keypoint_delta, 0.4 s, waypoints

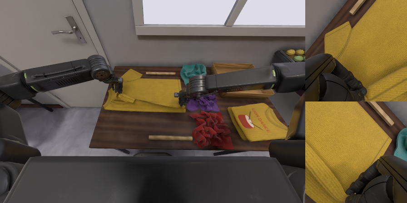R 162 498 295, 0 95 -31, -2 31 95, 0, tips 12 32 105, 18 41 105, 3 41 105, -11 38 102, -24 40 92. L -184 455 348, -6 95 -30, -17 -30 -94, 0, tips 11 -37 103, 18 -42 105, 2 -41 107, -11 -38 103, -24 -40 92. Base. Head 0 58. Camera 1310, 0 85 53, 100 0 0

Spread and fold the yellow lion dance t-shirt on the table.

R499517534501471449501480445t506536479i497478488m501490495r500500500l500500500 L503530540494471449494484453t506469481i497521489m503513492r500500500l500500500 B500500500 E500500
